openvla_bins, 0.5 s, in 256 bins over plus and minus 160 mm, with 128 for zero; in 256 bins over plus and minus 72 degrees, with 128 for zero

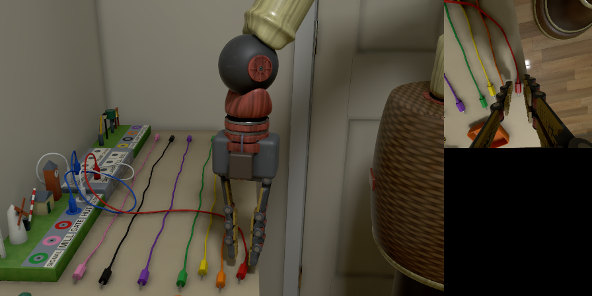R 34 152 685, -1 96 29, 97 7 -21, 21. Base. Camera 433, -1 -93 -36

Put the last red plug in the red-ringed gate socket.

128 141 133 128 128 128 41 128 128 128
